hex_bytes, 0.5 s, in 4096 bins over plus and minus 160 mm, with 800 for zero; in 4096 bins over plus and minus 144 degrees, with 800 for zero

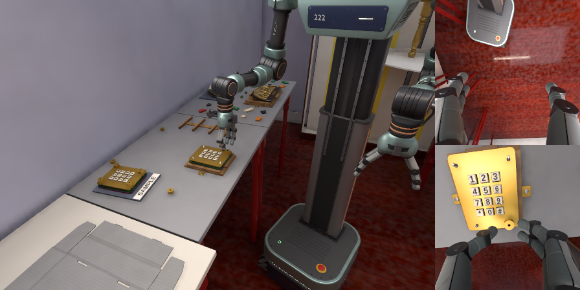R 5 542 878, -1 100 -1, 47 1 88, 34, tips 0 -26 145, 12 25 147, -12 25 147. L 461 505 591, 0 100 0, 86 0 -52, 126, tips 0 75 145, 12 -74 147, -12 -74 147. Base. Camera 621, -3 53 85, 100 6 0

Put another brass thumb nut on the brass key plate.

8177D08107FE800800BB58008008008008008008008008007D17EF80C7FF802800000800800800800800800800800800CF77277FD
